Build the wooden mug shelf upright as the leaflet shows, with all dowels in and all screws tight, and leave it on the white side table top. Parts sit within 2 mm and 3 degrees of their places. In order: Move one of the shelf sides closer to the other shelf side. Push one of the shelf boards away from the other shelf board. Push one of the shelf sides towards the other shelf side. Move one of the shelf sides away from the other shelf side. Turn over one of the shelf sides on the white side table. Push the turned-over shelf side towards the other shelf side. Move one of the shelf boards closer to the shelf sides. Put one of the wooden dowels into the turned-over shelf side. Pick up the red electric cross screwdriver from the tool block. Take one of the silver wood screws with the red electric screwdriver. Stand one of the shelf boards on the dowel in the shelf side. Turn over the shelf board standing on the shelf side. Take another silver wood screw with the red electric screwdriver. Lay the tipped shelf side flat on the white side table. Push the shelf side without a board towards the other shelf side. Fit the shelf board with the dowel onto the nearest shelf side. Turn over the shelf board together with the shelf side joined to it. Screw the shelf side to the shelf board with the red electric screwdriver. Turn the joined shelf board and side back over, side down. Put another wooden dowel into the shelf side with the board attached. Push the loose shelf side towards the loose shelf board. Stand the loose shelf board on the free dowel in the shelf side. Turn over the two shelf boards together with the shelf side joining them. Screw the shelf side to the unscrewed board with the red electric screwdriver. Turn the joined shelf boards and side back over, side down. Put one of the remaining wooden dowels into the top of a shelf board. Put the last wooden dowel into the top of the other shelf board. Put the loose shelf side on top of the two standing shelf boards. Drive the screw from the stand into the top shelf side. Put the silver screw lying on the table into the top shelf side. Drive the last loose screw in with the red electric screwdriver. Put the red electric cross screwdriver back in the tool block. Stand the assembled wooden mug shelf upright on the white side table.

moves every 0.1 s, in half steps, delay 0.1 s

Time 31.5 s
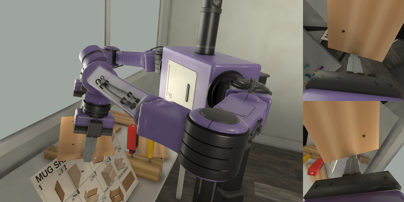C520 R443596459483599497405483473000e454554544 L462596392485599493594517528000e524544332

B496500511
B495500513
B495500514
B495500514
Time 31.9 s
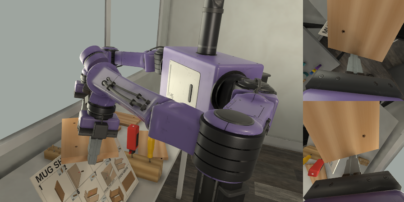C520 R444596456484599497406483470000e452554541 L466596390485599492593517531000e530544332

B495500514
B495500515
B495500516
B494500517
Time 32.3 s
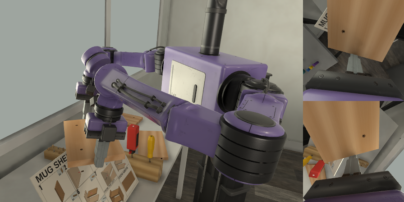C520 R446596452484599496407483466000e451554537 L471596387485599491592517535000e537544331

B494500518
B494500518
B494500518
B494500518
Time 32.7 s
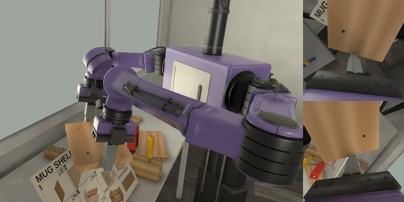C520 R449596448484599495409483462000e449554533 L477596384486599491590517540000e546544331

B494500518
B494500518
B493500519
B493500519
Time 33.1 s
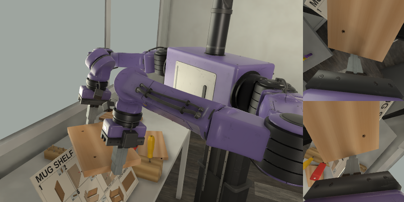C520 R452596443484599494411483457000e448554528 L483596381486599490588517545000e555544332

B494500519
B494500518
B494500518
B494500518
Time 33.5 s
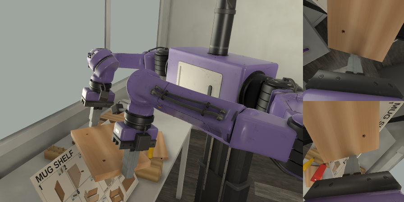C520 R456596438484599493414483452000e447554523 L490596378487599489585517549000e565544333

B494500518
B494500517
B494500517
B494500516
